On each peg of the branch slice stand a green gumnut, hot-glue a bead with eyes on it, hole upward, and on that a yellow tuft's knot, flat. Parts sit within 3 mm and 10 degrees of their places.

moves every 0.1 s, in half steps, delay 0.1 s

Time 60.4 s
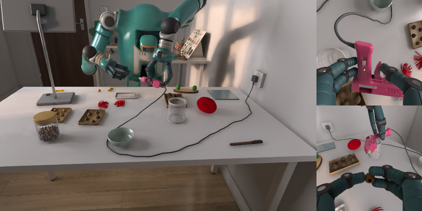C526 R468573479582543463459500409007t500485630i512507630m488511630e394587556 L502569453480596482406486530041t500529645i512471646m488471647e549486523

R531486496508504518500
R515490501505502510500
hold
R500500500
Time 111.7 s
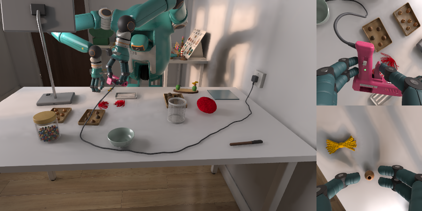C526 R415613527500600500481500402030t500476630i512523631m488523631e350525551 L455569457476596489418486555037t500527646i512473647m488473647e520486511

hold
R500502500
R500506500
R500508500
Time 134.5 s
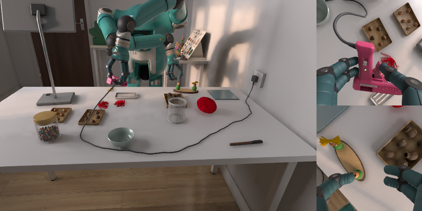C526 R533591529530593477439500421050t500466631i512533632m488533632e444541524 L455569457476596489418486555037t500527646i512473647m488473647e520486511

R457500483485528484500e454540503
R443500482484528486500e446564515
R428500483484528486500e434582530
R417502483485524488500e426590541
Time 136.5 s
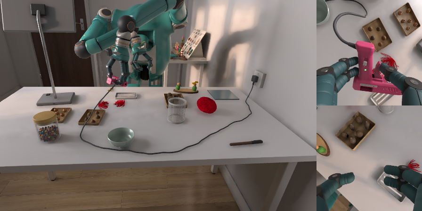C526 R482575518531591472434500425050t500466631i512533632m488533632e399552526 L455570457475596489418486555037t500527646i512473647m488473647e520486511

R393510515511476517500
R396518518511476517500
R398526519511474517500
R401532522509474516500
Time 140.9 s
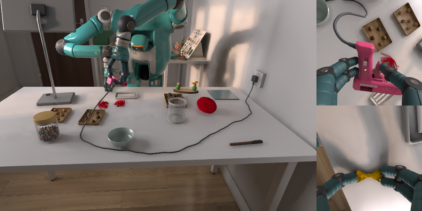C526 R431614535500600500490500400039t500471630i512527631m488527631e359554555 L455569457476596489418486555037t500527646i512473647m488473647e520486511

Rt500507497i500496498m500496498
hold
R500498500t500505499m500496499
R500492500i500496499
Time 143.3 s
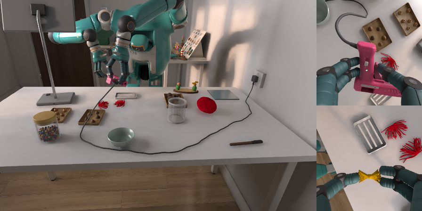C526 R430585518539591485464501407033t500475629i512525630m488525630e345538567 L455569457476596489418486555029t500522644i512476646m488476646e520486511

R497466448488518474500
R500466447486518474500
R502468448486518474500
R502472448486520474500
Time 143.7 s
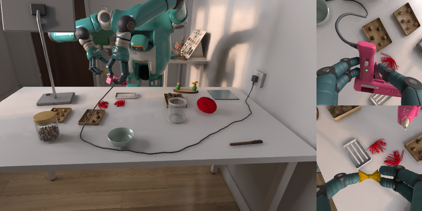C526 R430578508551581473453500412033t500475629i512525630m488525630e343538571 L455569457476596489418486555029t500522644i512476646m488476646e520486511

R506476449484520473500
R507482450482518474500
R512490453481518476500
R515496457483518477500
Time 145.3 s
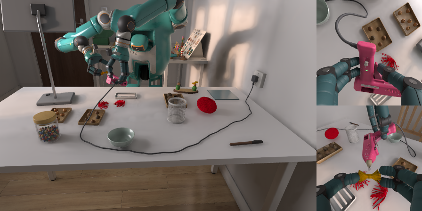C526 R437573487563554444433500426033t500475629i512525630m488525630e349554573 L455569457476596489418486555029t500522644i512476646m488476646e520486511

R512500490
R506500494
hold
hold
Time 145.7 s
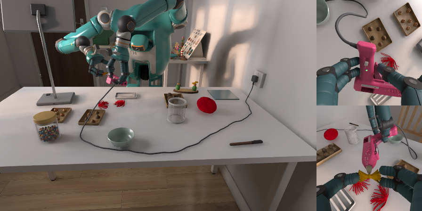C526 R439573485563554444433500426033t500475629i512525630m488525630e351555571 L455569457476596489418486555029t500522644i512476646m488476646e520486511

hold
R497500503
R494498506 Lt500481493
R487498512
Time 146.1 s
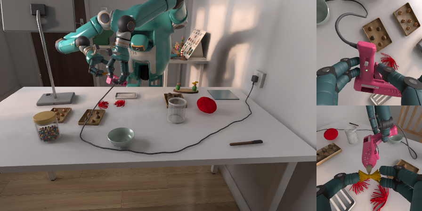C526 R438573486563554444433500426033t500475629i512525630m488525630e351555571 L455569457476596489418486555029t500522644i512476646m488476646e520486511

R481500517e481482523
R483502517
R486504516
R492504510501500498500
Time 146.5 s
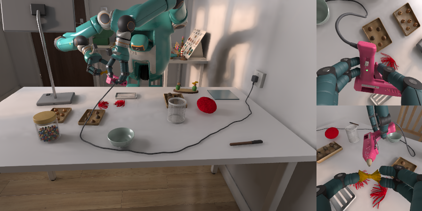C526 R435573489563554443433500426033t500475629i512525630m488525630e348552575 L455569457476596488418486555029t500523645i512477646m488477646e520486511

hold
hold
R504490506502496505500 Lt500483494i500514496m500515495
R512478515507490511500 Lt500486496i500511497m500513496
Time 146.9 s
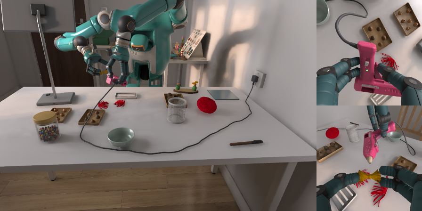C526 R434572490563555445434500425033t500475629i512525630m488525630e347551576 L455569457476596489418486555029t500523645i512477646m488477646e520486511

R529470527513484517500i500498500 Lt500489497i500509498m500510497
R548470538516480521500 Lt500491497i500507498m500509497
R566476543515478522500 Lt500491498i500506499m500508498
R579486545515478522500t500504499 Lt500492498i500505499m500507498
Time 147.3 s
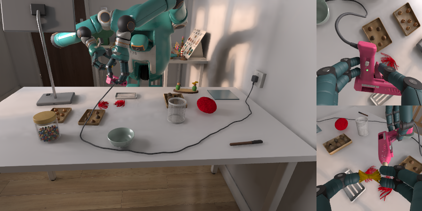C526 R442567497561566457443500418033t500475629i512525630m488525630e347546568 L455569457476596489418486555031t500525645i512476646m488477646e520486511

R588494546513480522500 Lt500492498i500505499m500506498
R592500546513482522500 Li500505499
R595504544512482521500 Lt500492498i500505499
R593508542510482520500 Lm500507498
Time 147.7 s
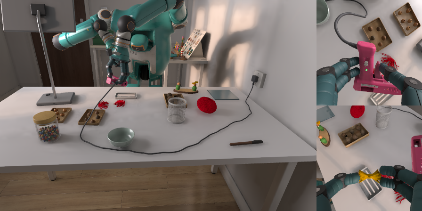C526 R461566507554580473456500410033t500475629i512525630m488525630e360545547 L455569457476596489418486555035t500526646i512475647m488475647e520486511

R593512542508482520500
R593514542508484520500
R593516542507484522500
R594518540505484521500 Li500505499
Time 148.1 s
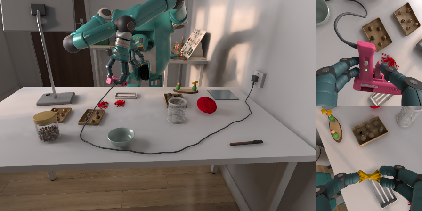C526 R484570518542590486469500405033t500475629i512525630m488525630e390544526 L455569457476596489418486555035t500527646i512474647m488475647e520486511

R594522540506484519500
R592526539506484519500e620484473
R590528539503484520500e621480482
R593532537503482520500
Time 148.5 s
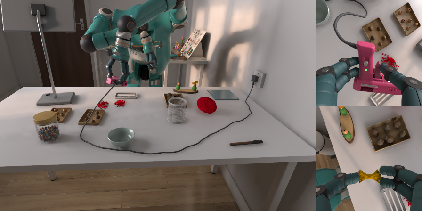C526 R504576527529596494481500402033t500475629i512525630m488525630e417541519 L455569457476596489418486555036t500527646i512474647m488474647e520486511

R591538537503482522500
R588542533503482522500
R580550531500482523500
R572556526500482523500
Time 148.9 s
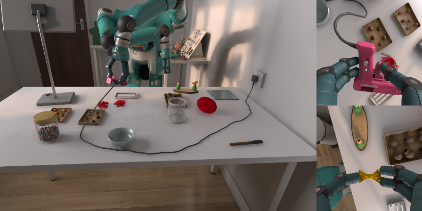C526 R521584534514599499493500400033t500475629i512525630m488525630e437539521 L455569457476596489418486555036t500527646i512474647m488474647e520486511

R553550519499484521500
R532538511499488515500
R514520503500494506500
R504506499
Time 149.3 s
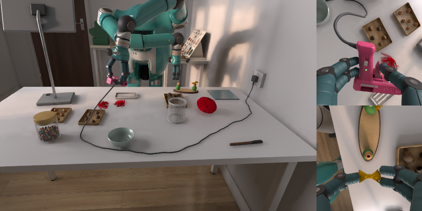C526 R531594538500600500504500400033t500475629i512525630m488525630e456538529 L455569457476596489418486555036t500527646i512474647m488474647e520486511

hold
hold
R506500500 Lm500506499
R512502502
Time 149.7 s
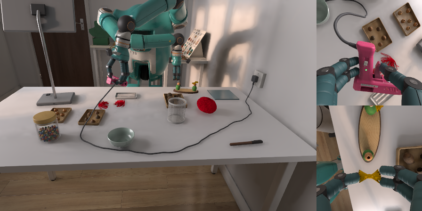C526 R531594537500600500504500400033t500475629i512525630m488525630e457538529 L455569457476596489418486555036t500527646i512474647m488474647e520486511

R518506502
R521508501
R521512501
R518516502
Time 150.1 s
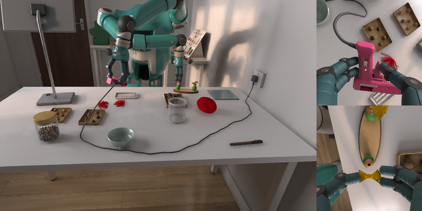C526 R535595538500600500504500400033t500475629i512525630m488525630e460538531 L455569457476596489418486555036t500527646i512473647m488473647e520486511

R513516500
R508512501
hold
R500502500
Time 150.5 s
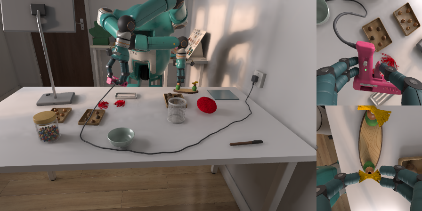C526 R538598538500600500504500400033t500475629i512525630m488525630e463539533 L455569457476596489418486555036t500527646i512473647m488473647e520486511

hold
hold
hold
R500504500
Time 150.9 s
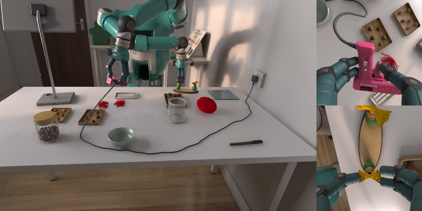C526 R537598538500600500504500400033t500475629i512525630m488525630e463539533 L455569457476596489418486555036t500527646i512473647m488473647e520486511

R500506500
R500506500
R500506500
R500506500
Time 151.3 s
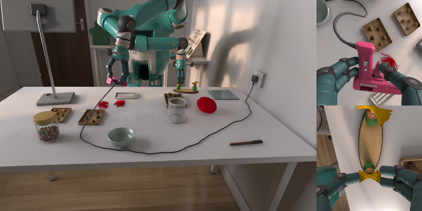C526 R538599538500600500504500400033t500475629i512525630m488525630e463539534 L455569457476596489418486555036t500527646i512473647m488473647e520486511

hold
hold
hold
hold
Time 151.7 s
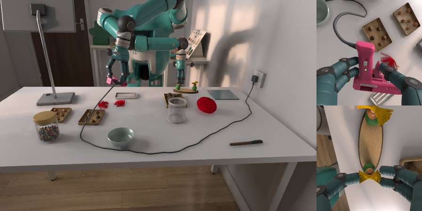C526 R538600538500600500504500400032t500475629i512525630m488525630e463540534 L455569457476596489418486555037t500527646i512473647m488473647e520486511

R500504500
hold
hold
hold
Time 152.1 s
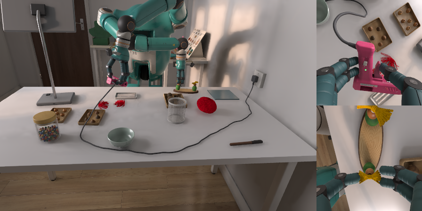C526 R538600538500600500504500400032t500476629i512525630m488525630e463540534 L455569457476596489418486555037t500527646i512473647m488473647e520486511

hold
hold
R500504500
hold
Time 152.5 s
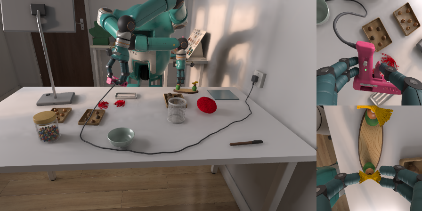C526 R538600538500600500504500400032t500476629i512525630m488525630e463540534 L455569457476596489418486555037t500527646i512473647m488473647e520486511

Ri500497499m500497500
hold
hold
hold
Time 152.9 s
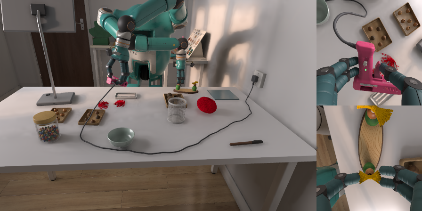C526 R538600538500600500504500400032t500476629i512525630m488525630e463540534 L455569457476596489418486555037t500527646i512473647m488473647e520486511

R500506500
R500504500
hold
hold
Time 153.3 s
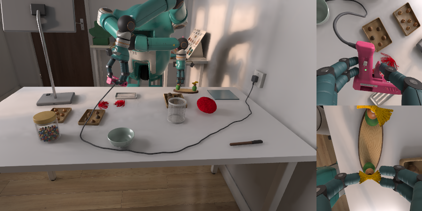C526 R538600538500600500504500400032t500476628i512525630m488525630e463540534 L455569457476596489418486555037t500527646i512473647m488473647e520486511

hold
hold
hold
hold
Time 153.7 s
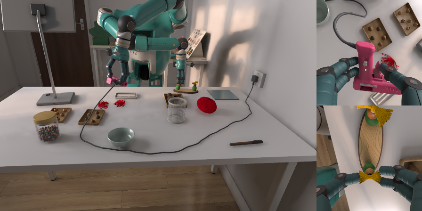C526 R538600538500600500504500400032t500476628i512525630m488525630e463540534 L455569457476596489418486555037t500527646i512473647m488473647e520486511

hold
R500506500
hold
R500504500
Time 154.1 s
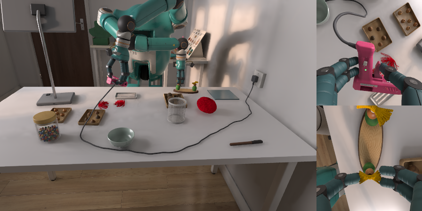C526 R538600538500600500504500400032t500476628i512525630m488525630e463540534 L455569457476596489418486555037t500527646i512473647m488473647e520486511

hold
hold
hold
hold
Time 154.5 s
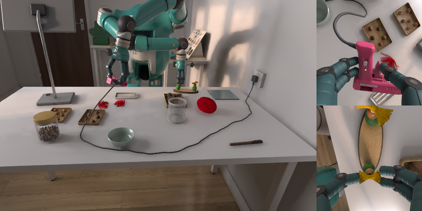C526 R538600538500600500504500400032t500476628i512525630m488525630e463540534 L455569457476596489418486555037t500527646i512473647m488473647e520486511

hold
hold
hold
hold
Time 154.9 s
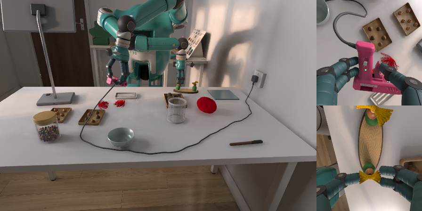C526 R538600538500600500504500400032t500476628i512525630m488525630e463540534 L455569457476596489418486555037t500527646i512473647m488473647e520486511

hold
hold
hold
hold
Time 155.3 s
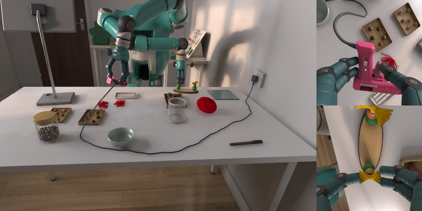C526 R538600538500600500504500400032t500476628i512525630m488525630e463540534 L455569457476596489418486555037t500527646i512473647m488473647e520486511

R500496500
R500492500
R500492500
R500490500
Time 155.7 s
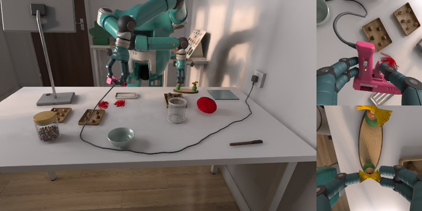C526 R538599538500600500504500400032t500475629i512525630m488525631e463539534 L455569457476596489418486555037t500527646i512473647m488473647e520486511

hold
hold
R500500500
hold
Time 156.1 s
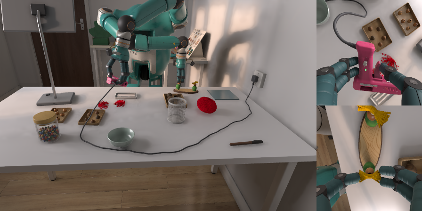C526 R538598538500600500504500400032t500475629i512525630m488525631e463539534 L455569457476596488418486555037t500527646i512473647m488473647e520486511

hold
R497502501
R497506503
R497510501
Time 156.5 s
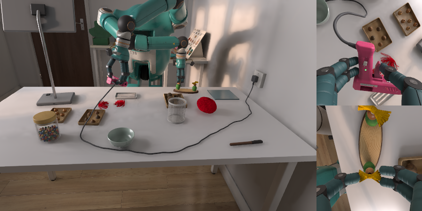C526 R537598538500600500504500400032t500475629i512525630m488525631e463539533 L455569457476596488418486555037t500527646i512473647m488473647e520486511

R497512501
hold
hold
R500500500
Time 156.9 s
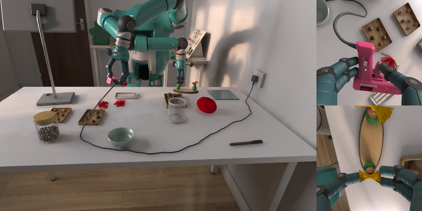C526 R537599538500600500504500400032t500475629i512525630m488525631e462540534 L455569457476596489418486555037t500527646i512473647m488473647e520486511

hold
hold
hold
Rt500503499
